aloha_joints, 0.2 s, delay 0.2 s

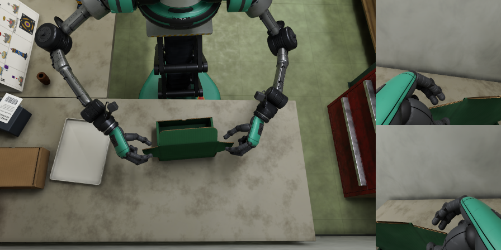R joints 52 60 -49 102 89 -31 44, 585 -146 183, 6 82 -57, 100 -5 4, 29, tips 15 25 124, 24 69 125, 6 69 125, -10 40 67, -21 39 59. L joints 32 42 -19 105 70 -49 44, 579 137 185, 8 -81 -57, -100 -7 -4, 29, tips 15 -25 124, 24 -68 126, 6 -69 125, -10 -41 66, -22 -39 60. Torso joints 235. Base. Camera 831 -54 1111, -33 5 -94, 8 100 3
[0.564, 0.741, -0.333, 1.826, 1.222, -0.861, 0.774, 0.30, 0.015, -0.025, 0.124, 0.024, -0.068, 0.126, 0.006, -0.069, 0.125, -0.010, -0.041, 0.066, -0.022, -0.039, 0.060, 0.905, 1.049, -0.847, 1.773, 1.552, -0.546, 0.763, 0.30, 0.015, 0.025, 0.124, 0.024, 0.069, 0.125, 0.006, 0.069, 0.125, -0.010, 0.040, 0.067, -0.021, 0.039, 0.059, 0.235, 0.000, 0.000, 0.000]

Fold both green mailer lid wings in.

[0.565, 0.742, -0.332, 1.826, 1.222, -0.861, 0.775, 0.18, 0.015, -0.030, 0.124, 0.024, -0.061, 0.125, 0.006, -0.064, 0.125, -0.010, -0.041, 0.066, -0.021, -0.039, 0.060, 0.905, 1.049, -0.847, 1.772, 1.552, -0.547, 0.762, 0.20, 0.015, 0.029, 0.124, 0.024, 0.064, 0.125, 0.006, 0.064, 0.125, -0.010, 0.040, 0.067, -0.021, 0.039, 0.059, 0.235, 0.000, 0.000, 0.000]
